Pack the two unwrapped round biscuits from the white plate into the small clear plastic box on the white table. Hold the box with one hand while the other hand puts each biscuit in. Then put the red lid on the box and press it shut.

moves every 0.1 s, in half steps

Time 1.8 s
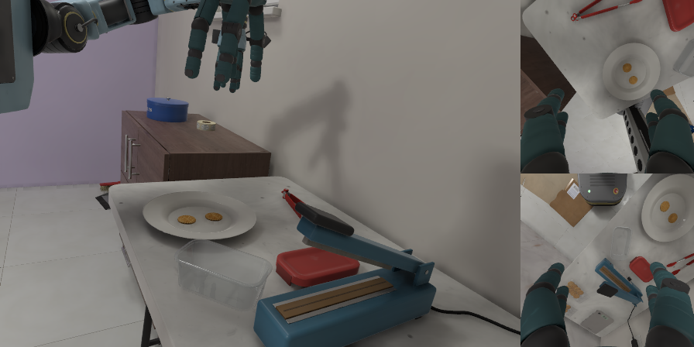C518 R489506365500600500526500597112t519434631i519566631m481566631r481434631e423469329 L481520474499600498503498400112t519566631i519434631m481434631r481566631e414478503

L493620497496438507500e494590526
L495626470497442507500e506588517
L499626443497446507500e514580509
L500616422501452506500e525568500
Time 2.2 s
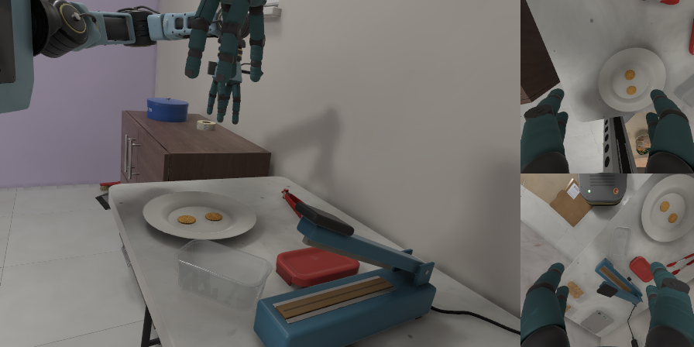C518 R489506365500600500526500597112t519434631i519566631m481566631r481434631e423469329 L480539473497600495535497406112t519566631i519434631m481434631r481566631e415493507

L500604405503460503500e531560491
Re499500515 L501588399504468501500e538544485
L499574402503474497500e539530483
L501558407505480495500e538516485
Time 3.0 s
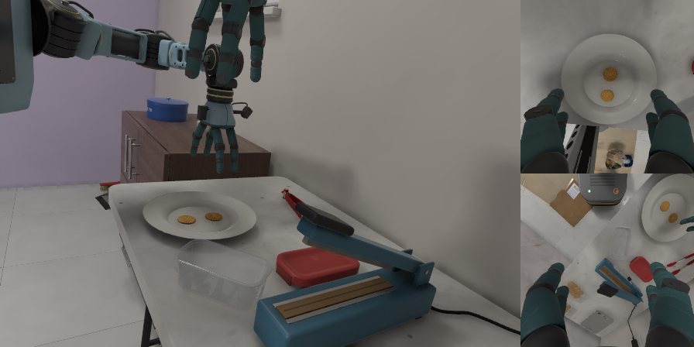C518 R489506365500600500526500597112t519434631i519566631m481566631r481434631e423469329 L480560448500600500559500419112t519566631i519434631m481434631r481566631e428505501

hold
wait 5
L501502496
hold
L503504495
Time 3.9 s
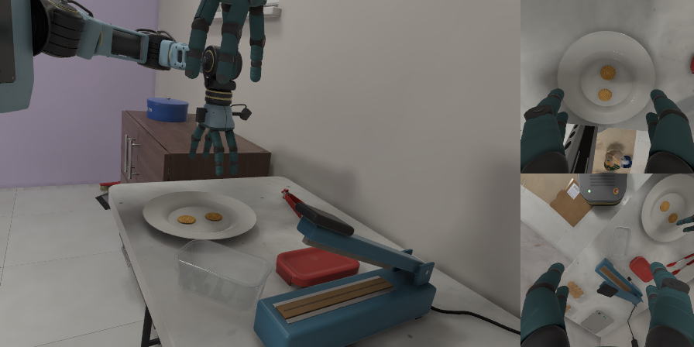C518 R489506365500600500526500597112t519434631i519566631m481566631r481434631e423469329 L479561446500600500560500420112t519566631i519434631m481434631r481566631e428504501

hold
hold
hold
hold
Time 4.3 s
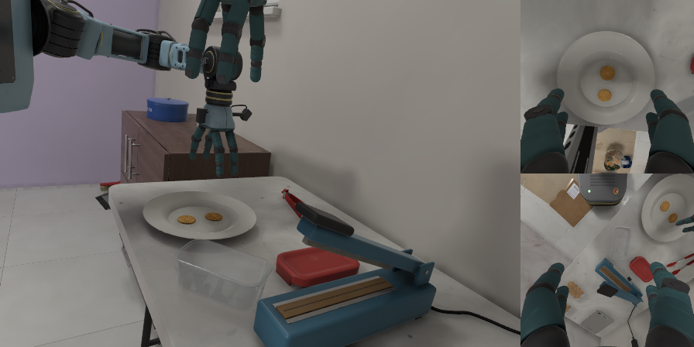C518 R489506365500600500526500597112t519434631i519566631m481566631r481434631e423469329 L480561446500600500560500420112t519566631i519434631m481434631r481566631e429505500

hold
Re509518510
R500502498e512528509
Re516536508
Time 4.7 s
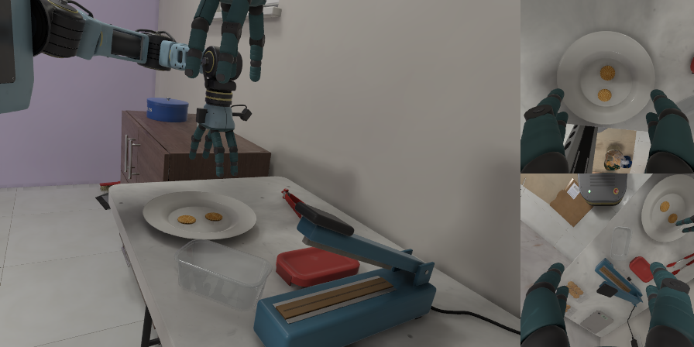C518 R489506365500600500526500597112t519434631i519566631m481566631r481434631e424471329 L480561446500600500560500420112t519566631i519434631m481434631r481566631e429505500

Re515536511
R500508498t500501500i500499500m500499500r500501500e514536509 Lt500494500i500506500m500506500r500494500
R495522503499500496500t500506502i500491503m500491503r500509503e512534491 L501510498t500488500i500512500m500512500r500488500
R490542511498502490500t500501500i500499500m500499500r500501500 L501518498t500488500i500512500m500512500r500488500
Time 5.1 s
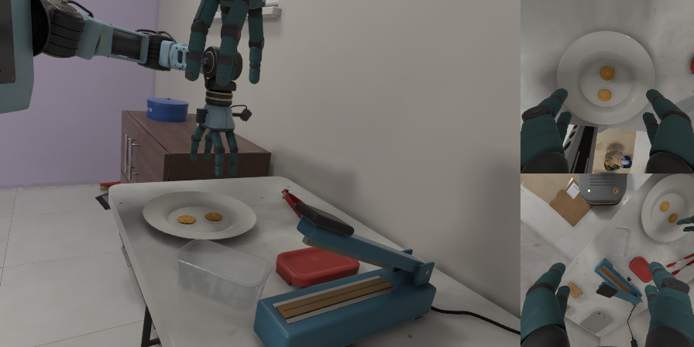C518 R489507366501600500526500597109t519437632i519562632m481562632r481438632e427477327 L480561446500600500560500420100t519558631i519441631m481441631r481559631e429505500

R484562518494502485500t500507502i500488503m500488503r500512503 L501528498t500489500i500511500m500511500r500489500
R479576525496502482500t500499499i500502499m500502499r500498499 L501532496t500489500i500511500m500511500r500489500
R474586531495502481500t500498499i500503499m500503499r500497499 L501538496t500489496i500511498m500511498r500489498
R473592533495504481500i500506498m500506498r500494498 L501540498t500489490i500511493m500511493r500489493
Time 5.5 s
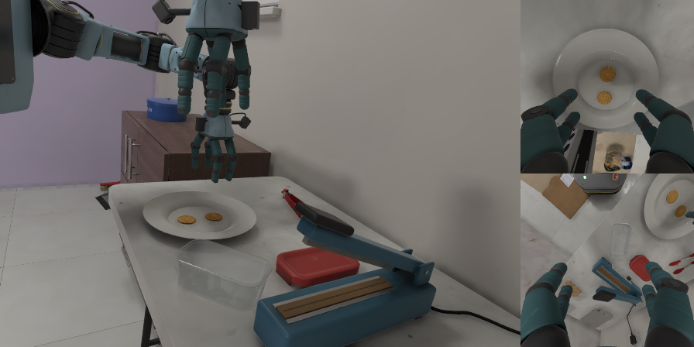C518 R486518370511599497528500596108t519437632i519562632m481562632r481438632e428482319 L480566446500600500560500420074t519544630i519454631m481454631r481546631e429506500

R471594536493504479500 L503544497t500485484i500512487m500512487r500488487
R471594536493504479500 L501546498t500485484i500516483m500516483r500484483
R473590533493502479500e506536499 L503546497t500491490i500514485m500514485r500486485
R475588535495500481500e513582511 L501544498t500497499i500508497m500508497r500492497
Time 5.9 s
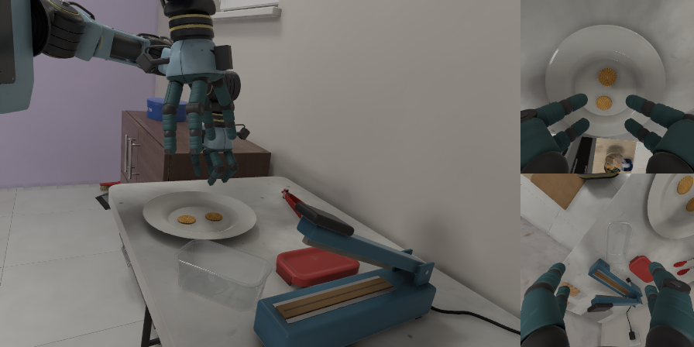C518 R482532376523597492530501595112t519436631i519564631m481564631r481436631e428487315 L480573446500600500560500420042t519529613i519471614m481471614r481529615e429507500

R475586535495500481500e513644530 L503546497t500498498i500503496m500503496r500497496e495504503
R475588535495502479500e505678546 L503548497t500494497i500507498m500507498r500493498
R475588535494504477500e491674556 L503548497t500487492i500518490m500518490r500482490
R475590533494506477500e477654561 L501548498t500498499i500504498m500504498r500496498
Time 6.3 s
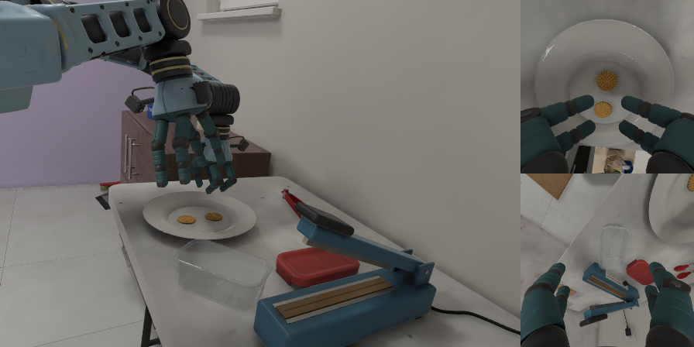C518 R479546381534594489530501595112t519436631i519564631m481564631r481436631e429511318 L480580446500600500560500420023t519521609i519481610m481481610r481519611e430509499

R473592535494506477500e467634561 L501546498t500495497i500510493m500510493r500490493
R473592535494504477500e460616559 L501542498t500507503i500490502m500490502r500510502
R478594530493504479500e459598553 L501540498
R483596525494502483500e457582545 L501536498
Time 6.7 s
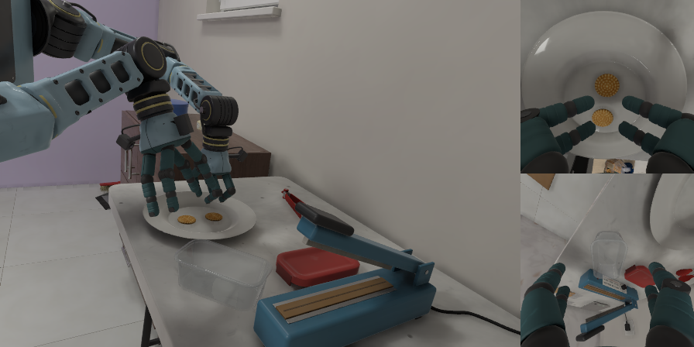C518 R475560387544589484533500594112t519436631i519564631m481564631r481436631e423531325 L480587446500600500560500420033t519525611i519476611m481476611r481524611e431511498

R490594519495502487500e462566538 L501534496
R495586512498502490500e468550528 L501530498t500501500
R499576504e474536521 L501528498
R502562500e481524515 L503524497
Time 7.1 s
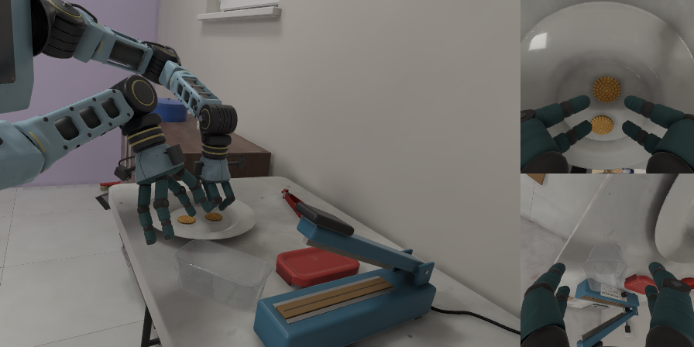C518 R474573389548586482534500594112t519436631i519564631m481564631r481436631e418540328 L480591446500600500560500420038t519527612i519473611m481473611r481527611e432512497

R503544497 L501518498
R503528495500498500500
hold
hold
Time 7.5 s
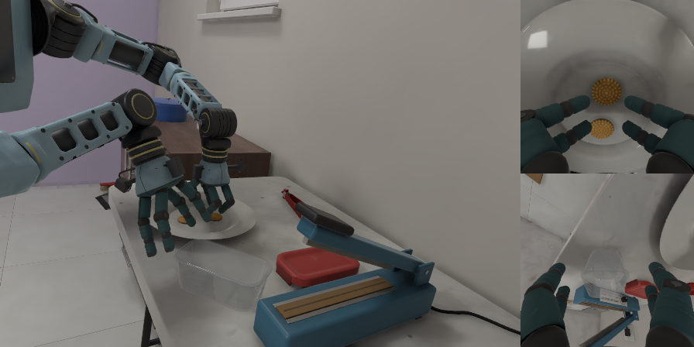C518 R474578389548586482534500594112t519436631i519564631m481564631r481436631e416542328 L480593446500600500559500420038t519527612i519473611m481473611r481527611e432513497

R501502498
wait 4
R501504496
hold
hold
hold
R503506495
R510522491 L501508498
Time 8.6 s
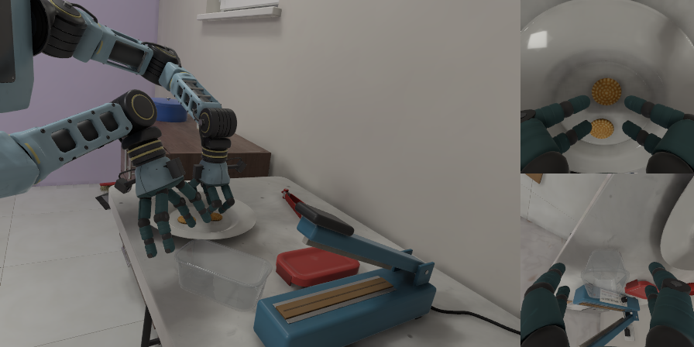C518 R475578388548586483534500594112t519436631i519564631m481564631r481436631e416542328 L480593446500600500560500420038t519527612i519473611m481473611r481527611e432513497

R522542487 L499516496
R531556482 L499520496
R535562482 L499522496
R531558482 L500520498
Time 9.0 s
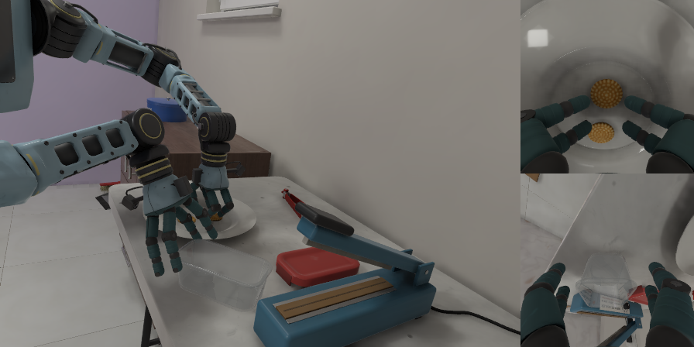C518 R479586386548586482534500594112t519436631i519564631m481564631r481436631e415543328 L480596446500600500560500420038t519527612i519473611m481473611r481527612e432514497

R525550486 L500518498
R518534490
hold
hold
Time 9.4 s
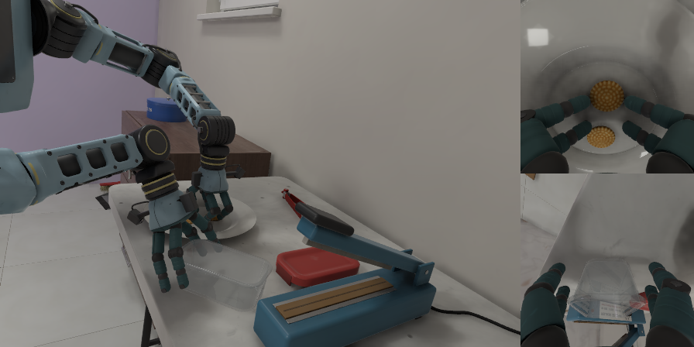C518 R482591385548586482534500594112t519436631i519564631m481564631r481436631e415544328 L480597446500600500560500420038t519527612i519473611m481473611r481527612e432514496

hold
hold
Rt500512500i500489500m500489500r500511500 L501504498
L501508498
Rt500511500i500489500m500489500r500511500 L501510498
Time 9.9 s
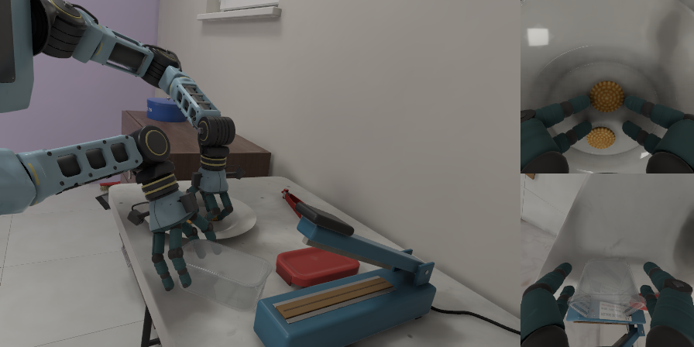C518 R482591385548586482534500594093t519446631i519555632m481555632r481445632e415544328 L480598446500600500560500420038t519527612i519473611m481473611r481527612e433514496

Rt500511499i500490499m500490499r500510499 L501512498
Rt500510499i500490499m500490499r500510499 L501512498
Rt500504500i500491500m500502500r500498500 L500514498
Rt500503500i500496500m500504500r500496500 L500512498
